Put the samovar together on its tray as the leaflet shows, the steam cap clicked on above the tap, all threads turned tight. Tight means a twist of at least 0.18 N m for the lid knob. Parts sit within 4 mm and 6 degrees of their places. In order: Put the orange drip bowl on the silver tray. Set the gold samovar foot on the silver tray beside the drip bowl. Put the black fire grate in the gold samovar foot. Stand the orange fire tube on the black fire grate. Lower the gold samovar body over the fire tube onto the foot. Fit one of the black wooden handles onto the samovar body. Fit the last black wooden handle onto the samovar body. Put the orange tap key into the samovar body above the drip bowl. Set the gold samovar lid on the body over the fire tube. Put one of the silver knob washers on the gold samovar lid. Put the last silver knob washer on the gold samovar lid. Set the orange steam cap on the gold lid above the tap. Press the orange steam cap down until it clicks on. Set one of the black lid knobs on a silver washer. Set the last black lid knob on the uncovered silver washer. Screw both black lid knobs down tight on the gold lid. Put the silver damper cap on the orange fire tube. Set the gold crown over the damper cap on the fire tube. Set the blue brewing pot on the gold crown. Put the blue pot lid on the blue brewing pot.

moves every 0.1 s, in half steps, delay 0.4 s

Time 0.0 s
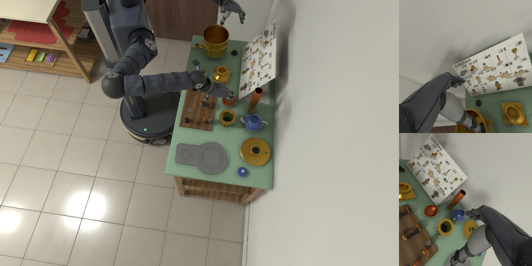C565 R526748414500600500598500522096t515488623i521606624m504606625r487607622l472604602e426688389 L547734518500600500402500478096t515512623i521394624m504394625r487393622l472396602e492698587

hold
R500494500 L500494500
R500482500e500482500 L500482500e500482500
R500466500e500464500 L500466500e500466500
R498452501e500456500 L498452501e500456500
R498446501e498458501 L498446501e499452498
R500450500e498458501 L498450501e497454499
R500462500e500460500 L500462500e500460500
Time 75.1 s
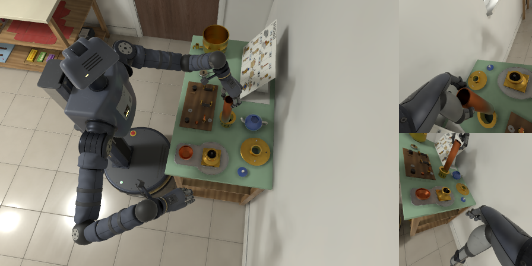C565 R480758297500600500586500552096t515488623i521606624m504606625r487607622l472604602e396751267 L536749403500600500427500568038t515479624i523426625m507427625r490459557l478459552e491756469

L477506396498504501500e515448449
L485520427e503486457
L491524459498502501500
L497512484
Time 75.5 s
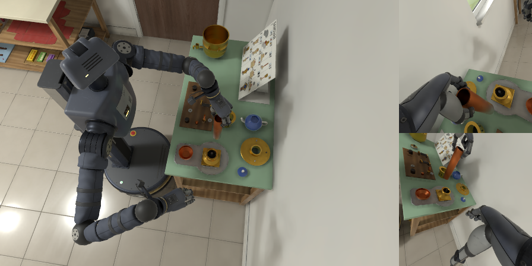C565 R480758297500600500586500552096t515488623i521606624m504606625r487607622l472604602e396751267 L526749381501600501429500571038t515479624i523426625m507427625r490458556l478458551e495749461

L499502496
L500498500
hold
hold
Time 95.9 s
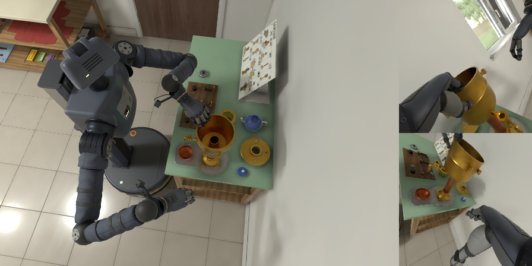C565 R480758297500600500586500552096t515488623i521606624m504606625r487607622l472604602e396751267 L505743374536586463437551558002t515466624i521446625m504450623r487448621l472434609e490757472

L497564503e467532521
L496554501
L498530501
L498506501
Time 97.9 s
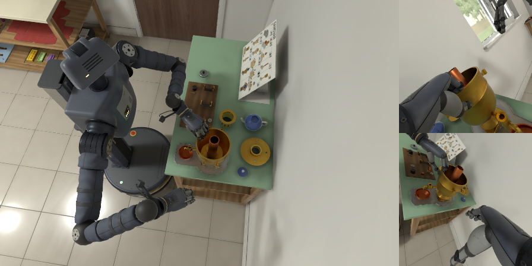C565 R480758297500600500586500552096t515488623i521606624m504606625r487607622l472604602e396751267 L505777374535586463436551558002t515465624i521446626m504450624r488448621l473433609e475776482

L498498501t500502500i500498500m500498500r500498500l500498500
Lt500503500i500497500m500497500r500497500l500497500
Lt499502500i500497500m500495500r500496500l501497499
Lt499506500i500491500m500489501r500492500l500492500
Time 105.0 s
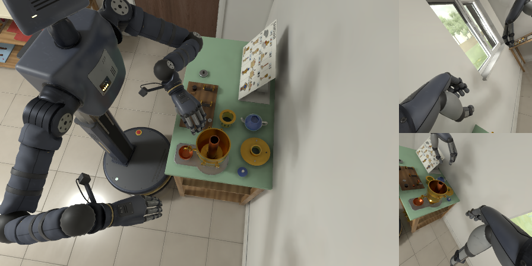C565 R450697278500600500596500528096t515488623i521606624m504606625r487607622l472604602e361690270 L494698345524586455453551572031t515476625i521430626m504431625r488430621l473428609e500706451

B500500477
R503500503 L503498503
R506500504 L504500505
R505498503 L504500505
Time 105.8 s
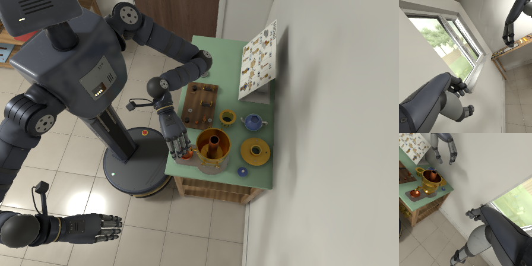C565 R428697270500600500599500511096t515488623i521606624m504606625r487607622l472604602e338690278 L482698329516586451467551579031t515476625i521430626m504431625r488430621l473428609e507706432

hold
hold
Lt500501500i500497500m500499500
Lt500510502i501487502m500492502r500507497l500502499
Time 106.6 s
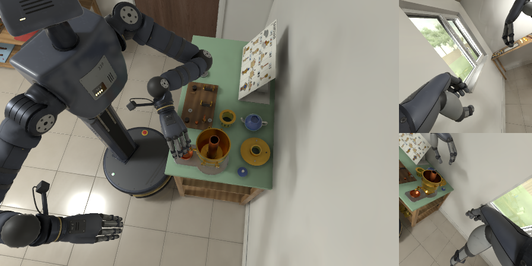C565 R428696270500600500599500511096t515488623i521606624m504606625r487607622l472604602e338690278 L482698329516586451467551579032t515477625i521429626m504430625r488430621l473428609e507706432

Li501493498l501505476
Lr500500497l500500491
Lr500500498
Lr500500498l501500498e485522494
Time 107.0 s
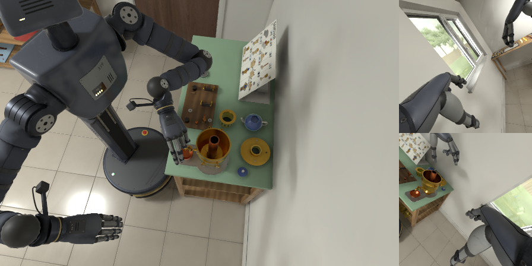C565 R427696270500600500599500511096t515488623i521606624m504606625r487607622l472604602e338690278 L482698329516586451467551579094t515508624i524398625m506400627r490461578l479460579e507706432

Li500498499r500500498e464550487
Lr500500498l500500498e448566481
Le440566478
Lr500499499e435564475
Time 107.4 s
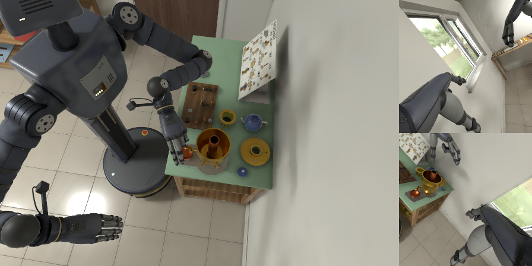C565 R427696270500600500599500511096t515488623i521606624m504606625r487607622l472604602e338690278 L482698329516586451467551579096t515512623i524397625m506394625r490461569l479462563e505708432

Lr500499499l500499499e432558472
Le431550470
Le453532479
hold
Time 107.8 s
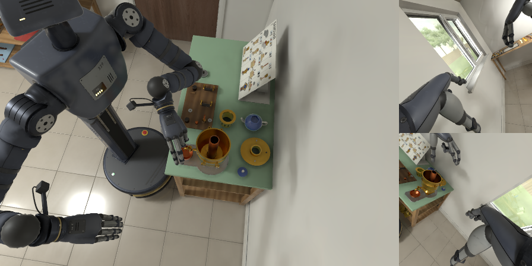C565 R427696270500600500599500511096t515488623i521606624m504606625r487607622l472604602e338690278 L482698329516586451467551579096t515513623i524399626m506394625r490461567l479462561e493722427

hold
R505504503 L502504506t500499501i500498500m500501500
R523526513500494500500 L509520529504504501500t500491502i500506500m500509500e519496544
R546552525500488500500 L516540556509506503500t500488502i500509500m500512500e522498579
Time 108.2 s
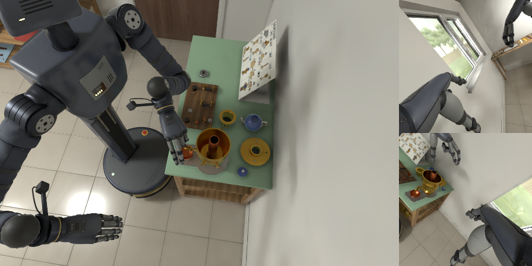C565 R427696270500600500599500511096t515488623i521606624m504606625r487607622l472604602e338690278 L482698329516586451467551579096t515513623i524399626m506394625r490460566l479461560e483729423

R564570534500486500500 L524554579512508504500t500486501i500511500m500512500
R572580540500484500500e534504482 L527560590514510504500i500510499m500512500
R574586541499484498500e562550490 L528564592514510504500i500510500m500512500
R576588540499482498500e573578499 L528566592516510505500i500511500m500512500
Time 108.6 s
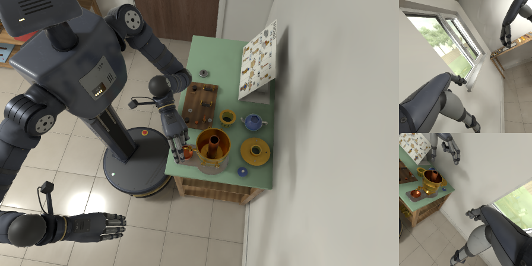C565 R432702272500600500599500515096t515488623i521606624m504606625r487607622l472604602e339688277 L484702334514588454468548582089t515506624i523404626m506401625r490460566l479461560e486729432

R576588540499482498500 L527562594516510505500t500498498i500512500m500512500
R579588542499482498500 L528556598516510503500t500491500i500512500m500512500e495440640
R578588544499482498500 L530550604516512503500t500489500i500505500m500505500e497416638
R575588543500482500500 L531544608516512503500t500489500i500504500m500505500e492402629
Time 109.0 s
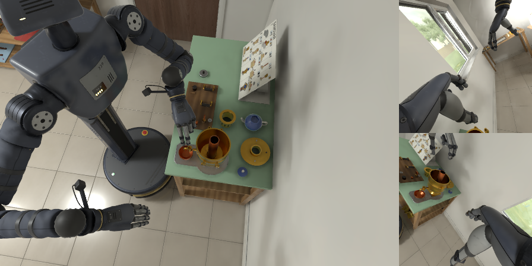C565 R446718280499600500597501525096t515488623i521606624m504606625r487607622l472604602e346691274 L489715352509592461472540587066t515496626i523415625m506414625r490460566l479461560e486728452

R576588540500482500500 L532536610518510503500t500490500
R574584539499482498500 L531530608518510503500t500499500i500503500
R559570531499486498500 L528524600515510501500t501490498i500507499m500507498r500500498l500500498
R543552524499490498500 L523518591513508502500t500496500i500501500m500501500r500499500l501500500
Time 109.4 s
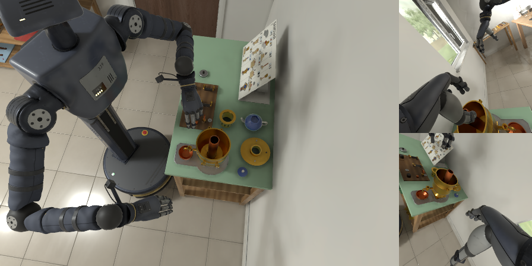C565 R463737289500600500592500538096t515488623i521606624m504606625r487607622l472604602e363707277 L495727374504596472479528594046t515488625i523427626m506426626r490460566l479461560e485716482

R530534515499492498500 L522516586513508502500t501490499i500503499m500504499r500500499l500500499
R515518508 L521520584513510502500t500500501i500496501m500497501r500500501l500500501e517316501
L526526586513508502500i500497500e507356489
L530534591515508499500e492420494
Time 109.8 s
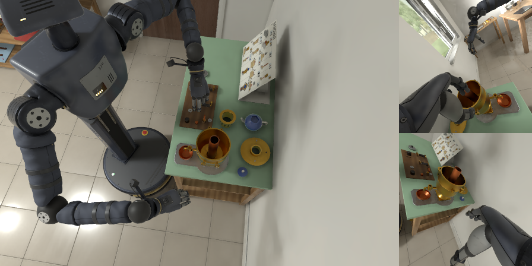C565 R478755297500600500587500550096t515488623i521606624m504606625r487607622l472604602e381719284 L502733400501599484486516598031t515478624i524432625m506432624r490460565l479461559e482680508

L527550596516510499500i500499500
L525566595517510501500
L522576587517512501500
L521586577518512498500
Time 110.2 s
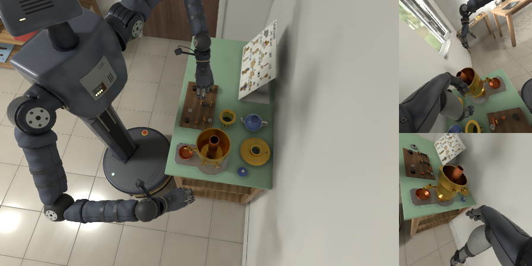C565 R480758297500600500586500552096t515488623i521606624m504606625r487607622l472604602e383719285 L507739419499600494493506600033t515477625i524429625m506429625r490460566l478461560e484649508

L519594570518512498500
L517596566516512499500
L517596564516510497500
L517596566516510497500
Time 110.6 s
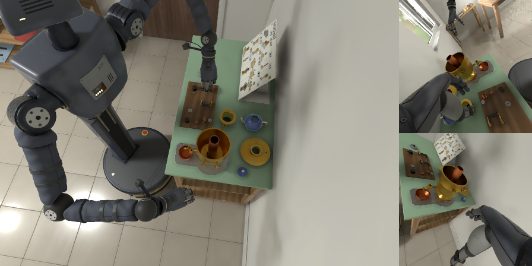C565 R480757298500600500586500552096t515488623i521606624m504606625r487607622l472604602e383720285 L512755438500600507501493600034t515477625i524428626m506429625r490460566l478461560e483654509

L515598567518510498500
L517596566518510498500
R500500500 L519594563516510497500
L513582546512508498500
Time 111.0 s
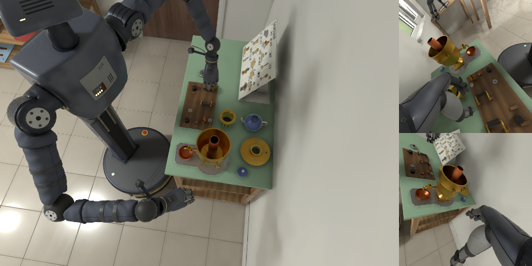C565 R480758298500600500586500552096t515488623i521606624m504606625r487607622l472604602e383720285 L516774451501599517507483598034t515477625i524428626m506429625r490460566l478461560e483666509

L506568525
L503542510504502499500
L501518504
hold
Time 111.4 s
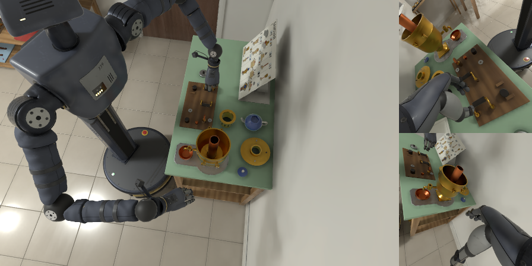C565 R480757298500600500586500552096t515488623i521606624m504606625r487607622l472604602e383720285 L520795466504596528514471595034t515477625i524428626m506429625r490460566l478461560e481683508

hold
hold
L500500500
hold
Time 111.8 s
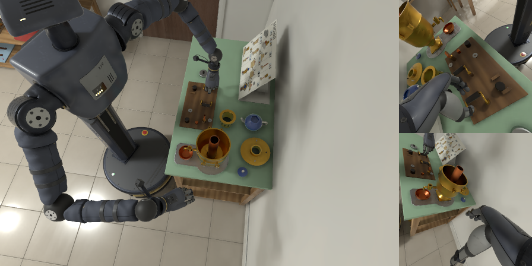C565 R480757298500600500586500552096t515488623i521606624m504606625r487607622l472604602e383720285 L520803468505595531516469594034t515477625i524428626m506429625r490460566l478461560e480692505

hold
hold
hold
L499500498
L501502496
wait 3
L496522501499500498500
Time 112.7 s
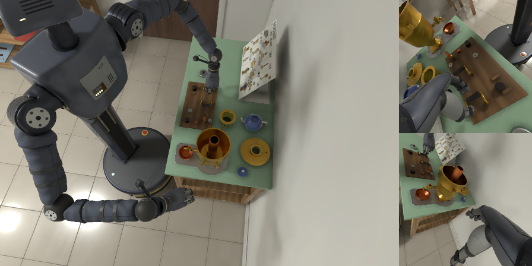C565 R480757298500600500586500552096t515488623i521606624m504606625r487607622l472604602e383720285 L520803467505595531516469594034t515477625i524428626m506429625r490460566l478461560e480692505

L494542500499502498500
L494544500
L498532501
L500518500
hold
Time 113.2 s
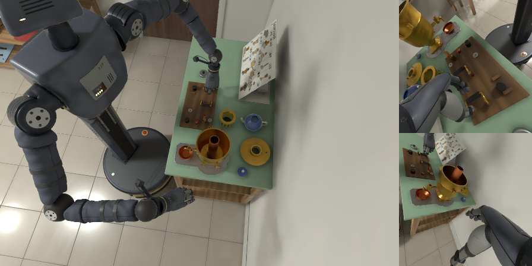C565 R480757298500600500586500552096t515488623i521606624m504606625r487607622l472604602e383720285 L520804467505595530515469594034t515477625i524428626m506429625r490460566l478461560e480694504

hold
hold
L500500500t500494500i500506500m500505500
hold
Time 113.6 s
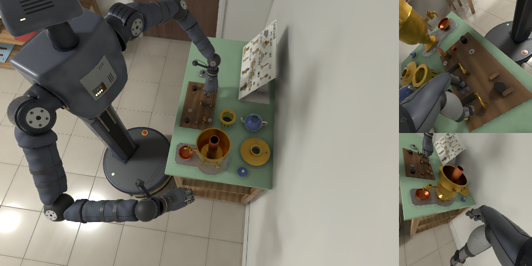C565 R480757298500600500586500552096t515488623i521606624m504606625r487607622l472604602e383720285 L520812467505595530516469594034t515477625i524428626m506429625r490460566l478461560e479700502

Lt500494500i500506500m500505500
Lt500494500i500506500m500505500
Li500506500m500505500
Lt500495500i500506500m500505500
Lt500500499i500506500m500506500
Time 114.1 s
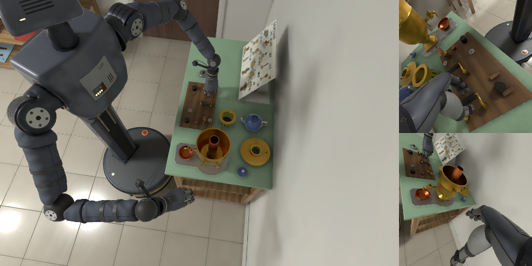C565 R480757298500600500586500552096t515488623i521606624m504606625r487607622l472604602e383720285 L520812467506595530516469594024t515473625i524434626m506433625r490460566l478461560e479700502

Li500502500m500505500
Li500501499
Lt501485497i499506498m500503498r500500499l501500499
Lt502474492i498511496m499507495r500500497l501500497
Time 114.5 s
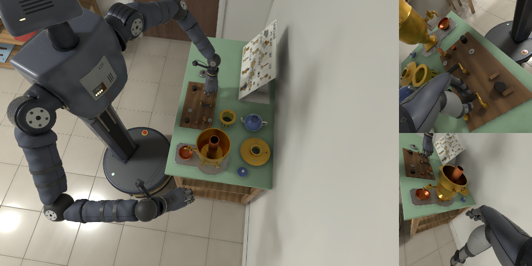C565 R480757298500600500586500552096t515488623i521606624m504606625r487607622l472604602e383720285 L520812467506595530516469594015t515469625i524440626m506439626r490460566l478461560e479700502

Lt503467487i497515494m499512493
L499492498t503470488r500500497
L499476498t503471488r500500497l501500498
L502456493l501500498
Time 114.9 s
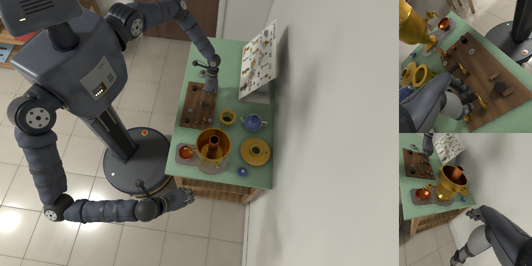C565 R480757298500600500586500552096t515488623i521606624m504606625r487607622l472604602e383720285 L520812467506595530516469594013t515469625i524441626m507441626r490460566l479461559e479700502

L505438482r500500497l500500498
L512422465r500500497l500500498
L520406445498500501500
L524398433r500499497l500499498
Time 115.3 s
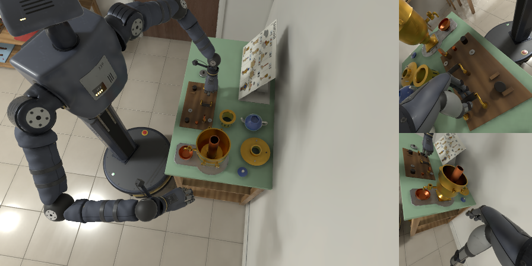C565 R480757298500600500586500552096t515488623i521606624m504606625r487607622l472604602e383720285 L520810467506595530516469594012t515467624i523441626m506441625r490460562l479461557e479698503

L526394431
L524394431498500501500
L524396431r499499499l500499498
L525398429
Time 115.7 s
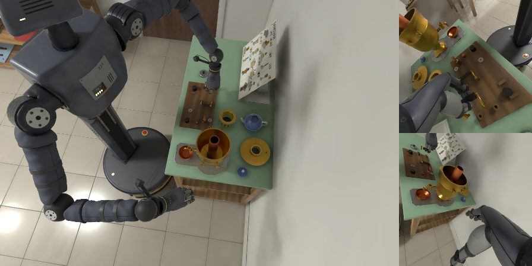C565 R480757298500600500586500552096t515488623i521606624m504606625r487607622l472604602e383720285 L523791458506595530516470594011t515467624i523441626m506441625r490460559l479460554e483685506

L524398425498500501500
L521406417r500498499
L520420405498500501500
L515436392
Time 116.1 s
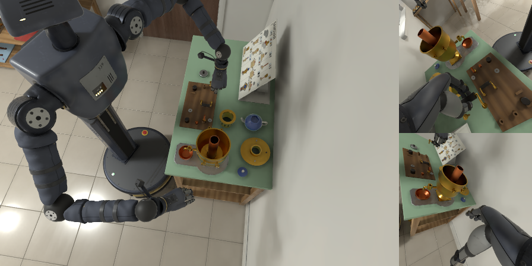C565 R480757298500600500586500552096t515488623i521606624m504606625r487607622l472604602e383720285 L527771445506596529516471594011t515467624i523441626m506441625r490459557l478459552e485681505

L510454381498500501500
L503474375
L498490372498500501500
L498496372
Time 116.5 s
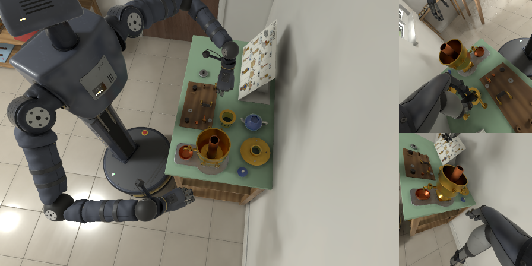C565 R480757298500600500586500552096t515488623i521606624m504606625r487607622l472604602e383720285 L533749424506596527516472595011t515467624i523441626m506441625r490457556l478459551e493691495

L498498372
L496500371497500499500
L496500371
L496500373497500499500
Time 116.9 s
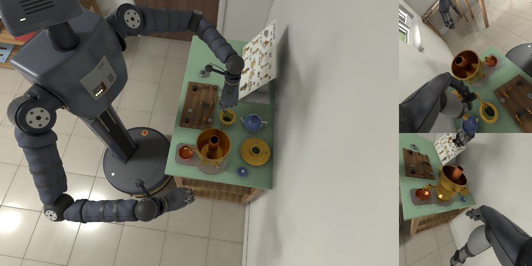C565 R480757298500600500586500552096t515488623i521606624m504606625r487607622l472604602e383720285 L533744397505596527516473595011t515467624i523441626m506441625r490457556l478459551e503702472

L498498372
L491506375497500499500
L480520380496500499500
L459542400
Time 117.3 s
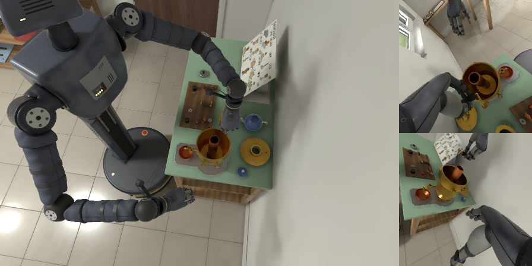C565 R480757298500600500586500552096t515488623i521606624m504606625r487607622l472604602e383720285 L533744369505596526516474595011t515467624i523441626m506441625r490457556l478459551e507705446

L437566428
L434578458
L453574479
L474554492
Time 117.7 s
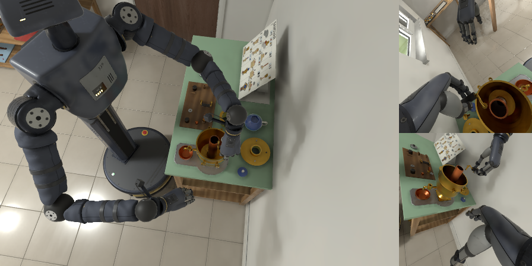C565 R480758298500600500586500552096t515488623i521606624m504606625r487607622l472604602e383720285 L529747342505597525516475595011t515467624i523441626m506441625r490457556l478459551e505706423

L489526497498500501500
L496508499
hold
hold
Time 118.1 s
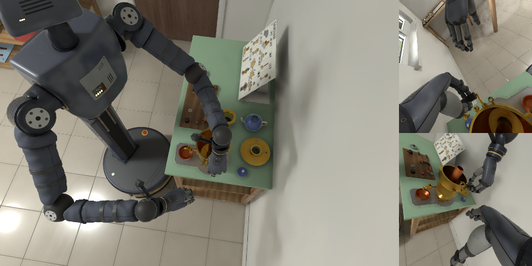C565 R480757298500600500586500552096t515488623i521606624m504606625r487607622l472604602e383720285 L518760333505597524516475595011t515467624i523441626m506441625r490457556l478459551e500711419

hold
hold
hold
L498508501500498500500
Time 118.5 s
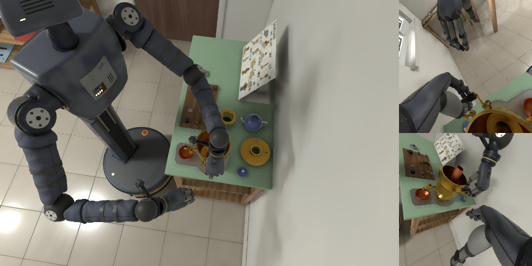C565 R480757298500600500586500552096t515488623i521606624m504606625r487607622l472604602e383720285 L517764333505597524516476596011t515467624i523441626m506441625r490457556l478459551e499713420

L496516499501496502500
L496524499501496502500
L500526500
L500526500
L500522500
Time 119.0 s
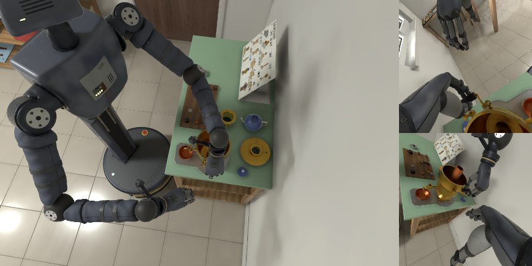C565 R480757298500600500586500552096t515488623i521606624m504606625r487607622l472604602e383720285 L516766333504597524515476596011t515467624i523441626m506441625r490457556l478459551e498714420

hold
hold
L501500502
hold
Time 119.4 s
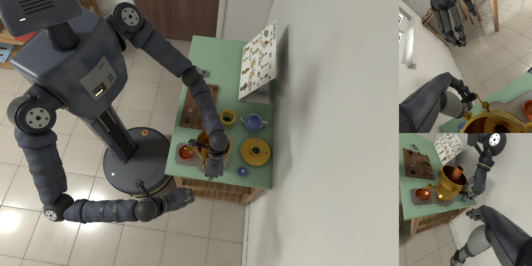C565 R480757298500600500586500552096t515488623i521606624m504606625r487607622l472604602e383720285 L516771333503597524514476596011t515467624i523441626m506441625r490457556l478459551e497715419

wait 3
L501502502
Lt504472489i498516494m499514493
hold
hold
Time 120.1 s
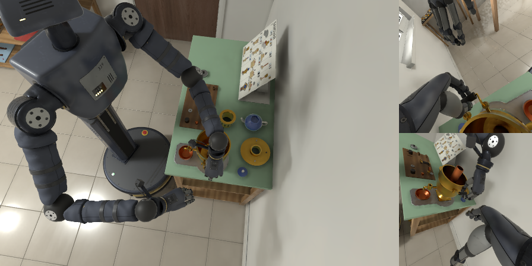C565 R480757298500600500586500552096t515488623i521606624m504606625r487607622l472604602e383720285 L516771333503597524514476596011t515467624i524441626m506441625r490457556l478459551e497715419

Lt502485495i498508497m499507497
Lt499500500i499500500m499500500
Lt500501500i499498500m500499500
Lt500503500i499497500m500497500
Lt500503500i500497500m501497500
Lt500507500i500492500m500492500r500501502l500501501
Lr500503503l501502505
Lt500504500r500502506
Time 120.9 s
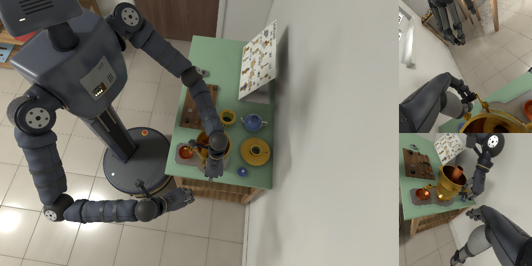C565 R480757298500600500586500552096t515488623i521606624m504606625r487607622l472604602e383720285 L516771333503597524514476596015t515469625i524439626m506439625r490457556l478459551e497715419

Lr500501504l501502504
Ll500500504
L500490500r500500502e507492502
L500474500r500500502l500499503
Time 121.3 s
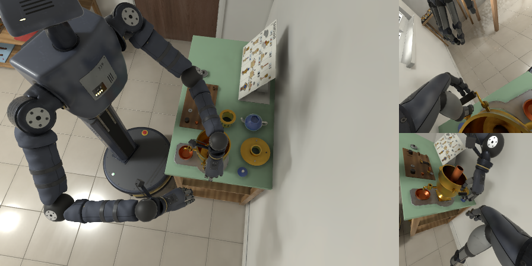C565 R480757298500600500586500552096t515488623i521606624m504606625r487607622l472604602e383720285 L516772333503597524514476596030t515476625i524431626m506431625r490460559l479461554e497716419

L500464500r500500502
L498464501r500500502l501500501
L500472500r500500502
Lr500500502
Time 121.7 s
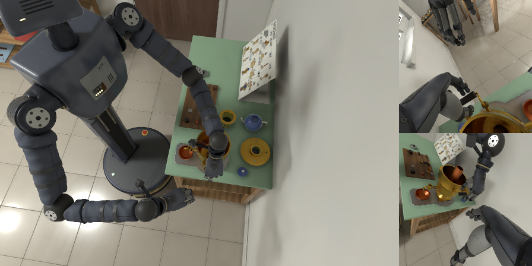C565 R480757298500600500586500552096t515488623i521606624m504606625r487607622l472604602e383720285 L517769333503597524514476596031t515476625i524431626m506431625r490460563l478461558e498714420

hold
hold
Le493506498
Le480520492
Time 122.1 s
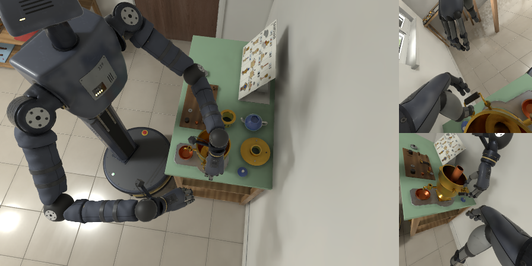C565 R480757298500600500586500552096t515488623i521606624m504606625r487607622l472604602e383720285 L517764333503597524514476596031t515476625i524431626m506431625r490460565l479461559e499713420

Le468530487
L498500501e465532484
Le465530482
Le464528480
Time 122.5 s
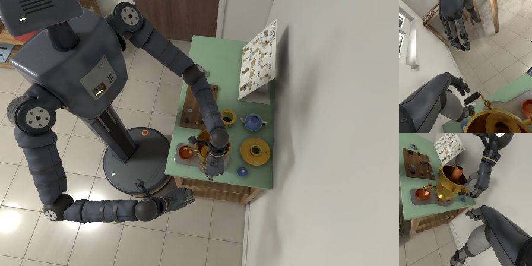C565 R480757298500600500586500552096t515488623i521606624m504606625r487607622l472604602e383719285 L517764333503597524514476596031t515476625i524431626m506431625r490460566l479461559e499713420

Le472518484
hold
hold
hold
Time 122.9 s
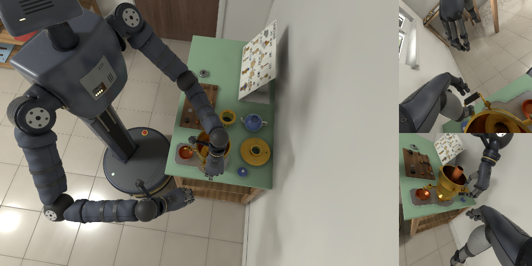C565 R480758298500600500586500552096t515488623i521606624m504606625r487607622l472604602e383720285 L516764333503597524514476596031t515476625i524431626m506431625r490460566l479461559e490721415

hold
L489492531496478499500t500502500i500498500m500498500
L472484562493454498500e479546585
L462482584491440497500
L459480593489434497500
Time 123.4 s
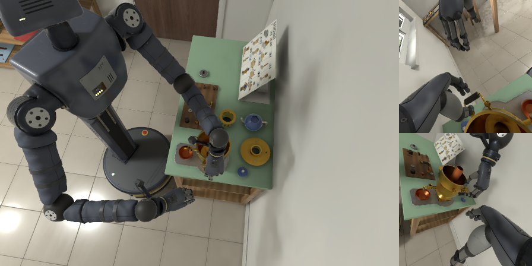C565 R480757298500600500586500552096t515488623i521606624m504606625r487607622l472604602e383719285 L516764333503597524515476596031t515476625i524431626m506431625r490460566l479461559e488722415

L460480597489432497500
L465482593491432497500
L472486593494432496500
L477490598494430494500
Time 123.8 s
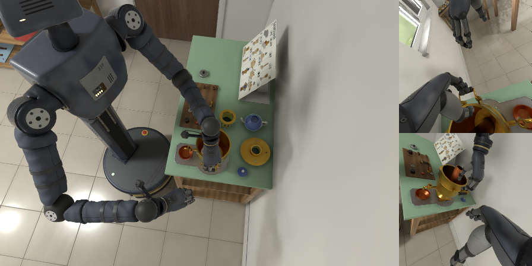C565 R480758298500600500586500552096t515488623i521606624m504606625r487607622l472604602e383720285 L512761344499598519487481597034t515478625i524429626m506429626r490460566l479461559e484730429

L483494602495430491500
L487496603495432491500
L494500603497432490500
L499506599499430490500
